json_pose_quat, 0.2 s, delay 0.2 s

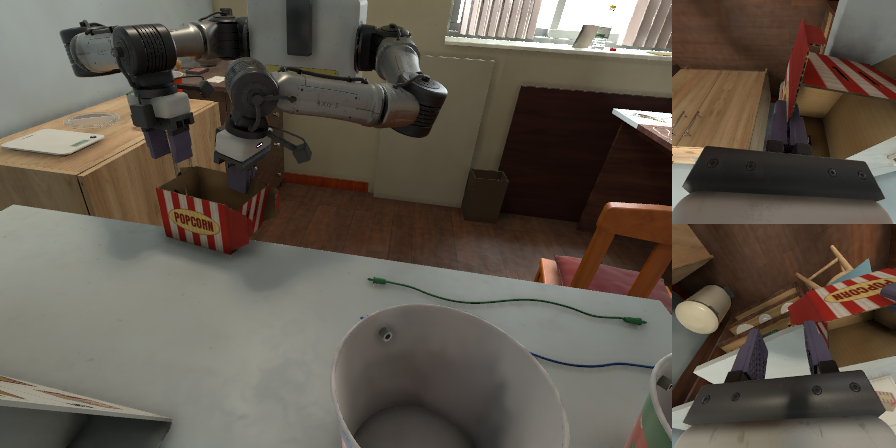R 575 -116 976, 1 8 -100, 25 96 8, 45. L 598 25 942, -4 -21 -98, 98 -17 0, 1. Base. Camera 1188 298 1250, -84 -14 -52, -19 98 5
{"right": {"position": [0.575, -0.116, 0.976], "rotation": [0.000, -0.127, -0.991, -0.038], "gripper": 0.045}, "left": {"position": [0.598, 0.025, 0.942], "rotation": [0.067, 0.761, 0.639, -0.083], "gripper": 0.001}, "base": [0.000, 0.000, 0.000]}

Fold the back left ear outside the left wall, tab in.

{"right": {"position": [0.565, -0.122, 0.974], "rotation": [-0.001, -0.045, -0.998, -0.034]}, "left": {"position": [0.604, 0.027, 0.942], "rotation": [0.071, 0.732, 0.673, -0.080]}}
